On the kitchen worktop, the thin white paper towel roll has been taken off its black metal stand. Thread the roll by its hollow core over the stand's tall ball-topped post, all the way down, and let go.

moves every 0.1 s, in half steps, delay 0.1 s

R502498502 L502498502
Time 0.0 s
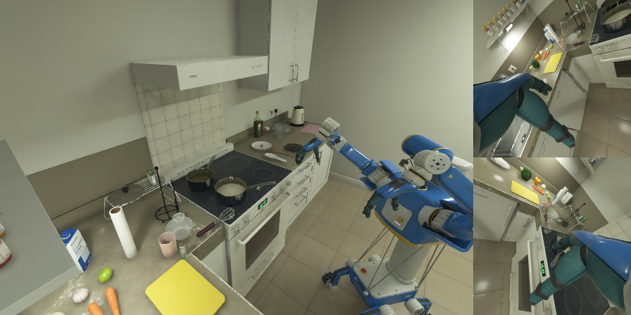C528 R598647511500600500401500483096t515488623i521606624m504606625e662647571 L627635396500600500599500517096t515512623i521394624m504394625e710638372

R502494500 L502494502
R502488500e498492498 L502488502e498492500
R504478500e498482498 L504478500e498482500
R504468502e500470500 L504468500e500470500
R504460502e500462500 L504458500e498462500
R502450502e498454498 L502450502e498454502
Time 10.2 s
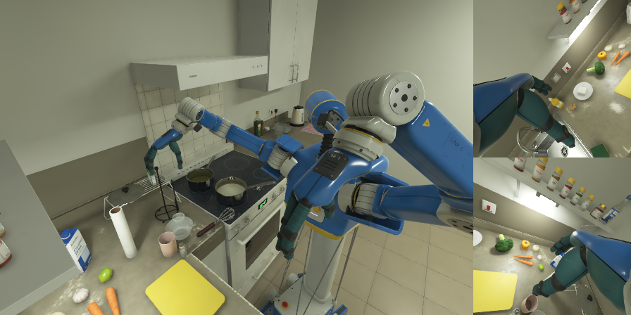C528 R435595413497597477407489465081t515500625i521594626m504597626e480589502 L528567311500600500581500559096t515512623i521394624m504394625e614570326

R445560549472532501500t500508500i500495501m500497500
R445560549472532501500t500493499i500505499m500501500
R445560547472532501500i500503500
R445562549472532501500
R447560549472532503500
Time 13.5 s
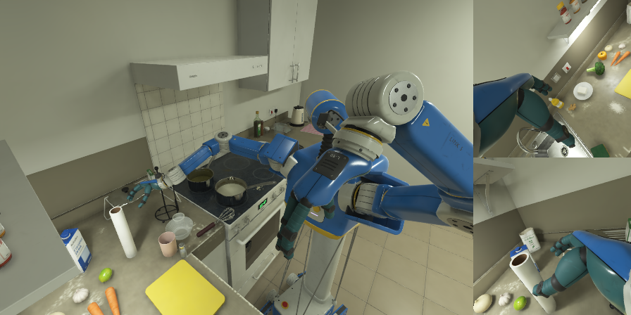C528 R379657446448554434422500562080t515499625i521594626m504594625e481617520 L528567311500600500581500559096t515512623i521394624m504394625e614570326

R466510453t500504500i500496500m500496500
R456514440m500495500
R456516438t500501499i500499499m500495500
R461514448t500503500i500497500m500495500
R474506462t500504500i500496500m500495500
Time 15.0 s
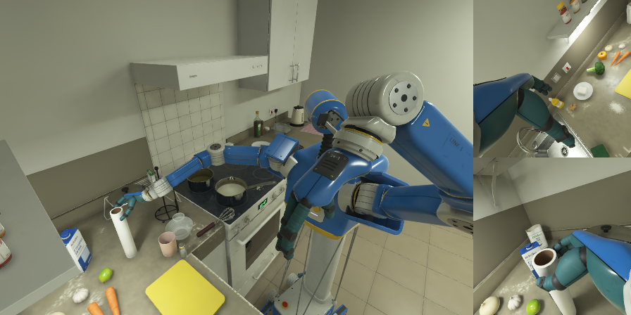C528 R366662429448554434422500562049t515514625i521578626m504578626e473625501 L528567311500600500581500559096t515512623i521394624m504394625e614570326

Rt499500500i500499500m500499500
Rt500504499i500498499m500499499
Rt500508499i500496499m500498499
Rt501511499i500494499m500497499
Rt501509499
Rt501510499i500493499m500495499
Ri500492499m500494499
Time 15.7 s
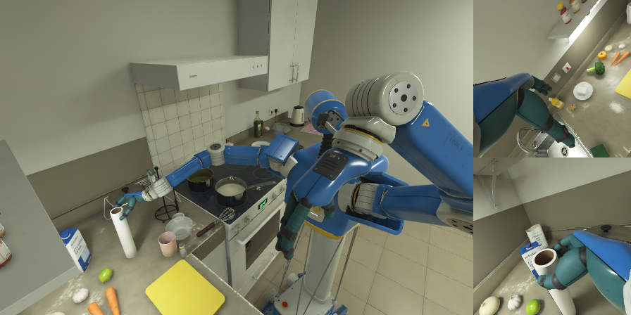C528 R366662430448554434422500562044t515517624i521576625m504577625e473625501 L528567311500600500581500559096t515512623i521394624m504394625e614570326

hold
Rt500510499
hold
R502488502t500507499i500497500m500498500
R502474502t500504499i500498500
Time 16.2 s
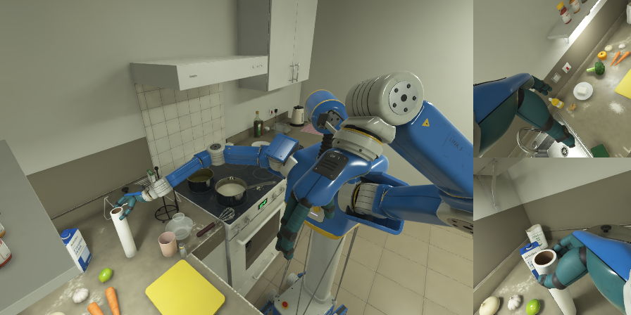C528 R366662430448554434422500562040t515518624i521573625m504574625e473625501 L528567311500600500581500559096t515512623i521394624m504394625e614570326

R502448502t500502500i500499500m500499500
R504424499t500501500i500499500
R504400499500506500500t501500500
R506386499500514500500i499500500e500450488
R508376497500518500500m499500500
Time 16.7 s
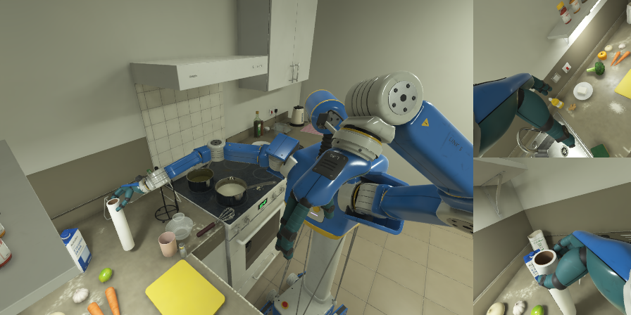C528 R366647430446554435423500564042t515517624i521574625m504574625e473620501 L528567311500600500581500559096t515512623i521394624m504394625e614570326

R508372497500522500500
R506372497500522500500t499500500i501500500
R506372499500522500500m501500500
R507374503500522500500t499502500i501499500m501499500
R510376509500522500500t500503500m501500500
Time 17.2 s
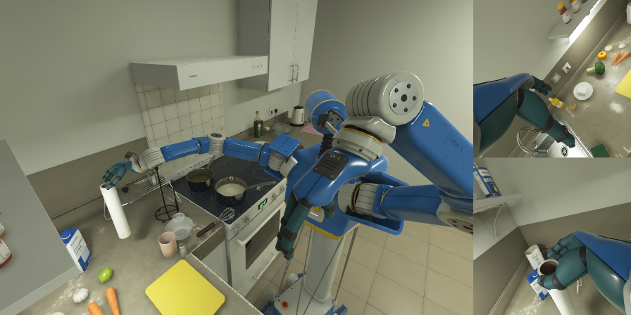C528 R366618430436554445435501576043t515517624i521574625m504575625e473608495 L528567311500600500581500559096t515512623i521394624m504394625e614570326

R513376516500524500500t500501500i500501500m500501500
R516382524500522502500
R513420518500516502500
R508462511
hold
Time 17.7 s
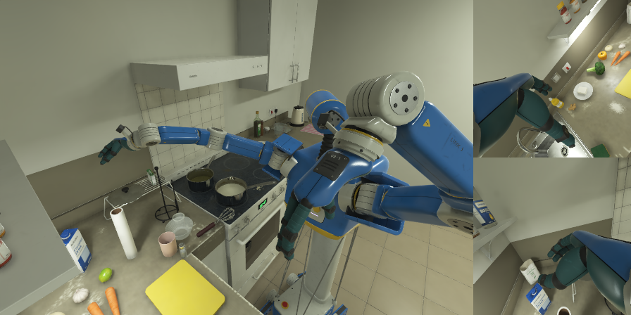C528 R368593434428554456448500585042t515518624i521575625m504575625e474597486 L529567311500600500581500559096t515512623i521394624m504394625e614570326

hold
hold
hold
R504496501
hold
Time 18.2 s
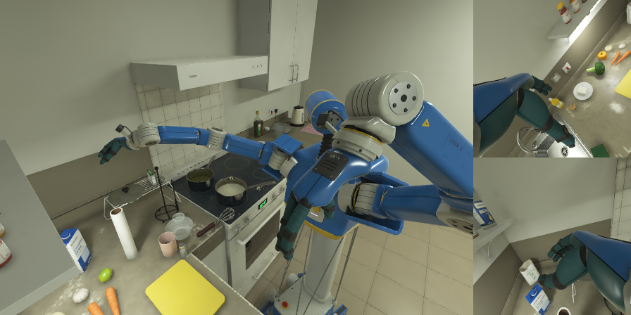C528 R368594434428554456448500586042t515518624i521575625m504575625e474597487 L528567311500600500581500559096t515512623i521394624m504394625e614570326

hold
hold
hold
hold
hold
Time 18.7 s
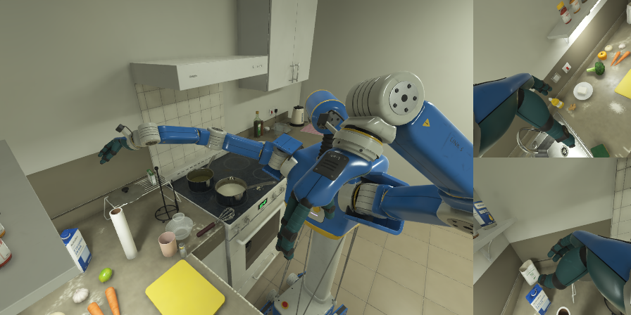C528 R368594434428554456448500586042t515518624i521575625m504575625e474597487 L528567311500600500581500559096t515512623i521394624m504394625e614570326

R507512503500498500500t500495500i500505500m500505500
R509530507500494500500t500483500i500517500m500517500
R514558512500488500500t500482500i500518500m500518500
R517576517500484500500t500487500
R520598521500478500500
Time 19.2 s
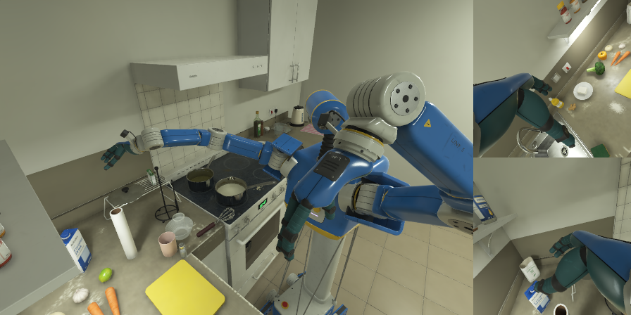C528 R370603435431554452443500582077t515501625i522593625m504593626e474602495 L528567311500600500581500559096t515512623i521394624m504394625e614570326

R520608523500476500500
R522616523500474500500
R522616521500474498500
R517616516500472498500
R512616510500474500500
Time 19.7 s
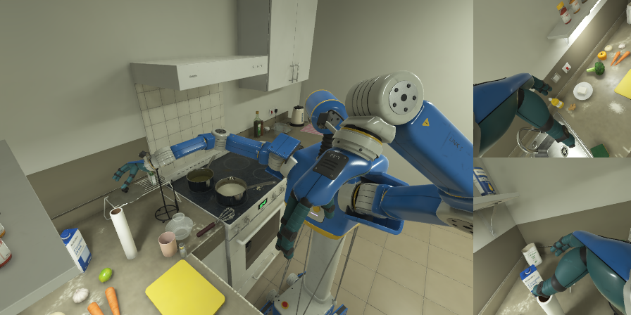C528 R374631440442554439427500569080t515499625i522594625m504594625e478610512 L528567311500600500581500559096t515512623i521394624m504394625e614570326

R507606503500482500500
R504592499500490500500
R501566494
R499544496
R501520496
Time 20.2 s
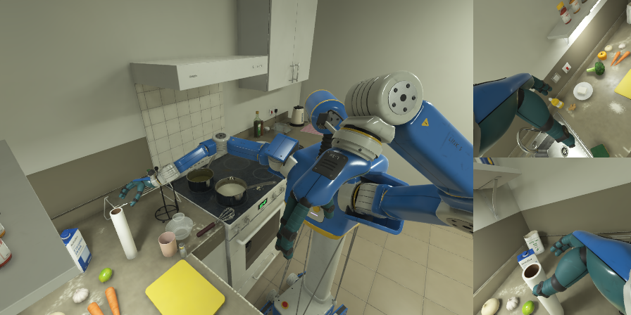C528 R375651439448554434422500562080t515499625i522594625m504594625e478617514 L528567311500600500581500559096t515512623i521394624m504394625e614570326

hold
hold
hold
hold
R497504492i500499500
